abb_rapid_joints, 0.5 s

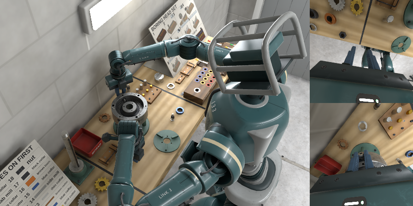R joints 87 4 -94 50 -90 86 -104, 585 -33 134, 0 -1 -100, -51 -86 0, 17. L joints 117 73 -113 136 -83 87 62, 313 269 200, 0 0 -100, 2 -100 0, 34. Torso joints 386. Base. Camera -70 725 1219, 35 -55 -76, -85 -53 0
T_ROB_R: MoveAbsJ [87.5,4.1,-93.7,49.6,-89.9,85.6,-104.0], vmax, fine, tool0;
T_ROB_R: g_MoveTo 16.9;
T_ROB_L: MoveAbsJ [117.3,73.4,-113.1,135.8,-82.6,86.8,62.0], vmax, fine, tool0;
T_ROB_L: g_MoveTo 34.0;
Set_torso [385.6];
Set_base [0.0,0.0,0.0];

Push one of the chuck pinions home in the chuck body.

T_ROB_R: g_MoveTo 29.0;
T_ROB_L: MoveAbsJ [117.3,73.3,-113.1,135.8,-82.5,86.8,62.0], vmax, fine, tool0;
Set_base [-0.2,0.0,0.0];
